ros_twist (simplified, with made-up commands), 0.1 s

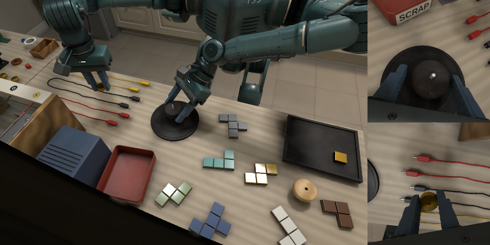R 480 -294 131, 1 0 -100, 36 -93 0, 25. L 443 -83 57, 50 -45 -74, -66 -75 1, 66. Base. Camera 794 107 555, -52 -24 -82, -35 94 -5

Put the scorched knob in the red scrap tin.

right_twist: {linear: {x: 0.000, y: 0.000, z: 0.000}, angular: {x: 0.00, y: 0.00, z: 0.00}}
right_gripper: {position: 0.000}
left_twist: {linear: {x: 0.006, y: -0.002, z: -0.006}, angular: {x: 0.00, y: 0.00, z: 0.00}}
left_gripper: {position: 0.026}
cmd_vel: {linear: {x: 0.000, y: 0.000}, angular: {z: 0.00}}
